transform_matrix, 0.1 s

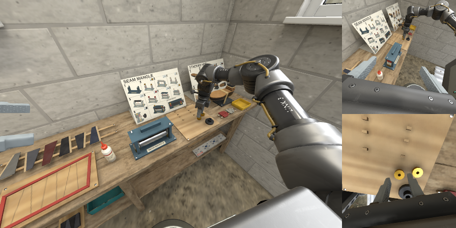R 639 -386 879, 0 0 -100, 63 -78 0, 42. L 375 212 1217, 42 -75 -51, -88 -47 -3, 110. Base. Head -17 40. Camera 131 -25 1377, 73 -22 -65, -29 -96 0
right matrix: 0.780 0.626 -0.002 0.639 0.626 -0.780 0.003 -0.386 0.000 -0.003 -1.000 0.879; gripper: 0.042
left matrix: 0.212 -0.883 0.417 0.375 -0.464 -0.467 -0.753 0.212 0.860 -0.034 -0.509 1.217; gripper: 0.110
base: 0.000 0.000 0.000
head: -0.297 0.702

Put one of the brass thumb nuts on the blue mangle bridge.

right matrix: 0.795 0.606 -0.002 0.639 0.606 -0.795 0.003 -0.387 0.000 -0.003 -1.000 0.851
left matrix: 0.213 -0.884 0.417 0.375 -0.464 -0.467 -0.753 0.212 0.860 -0.034 -0.509 1.217
head: -0.299 0.705
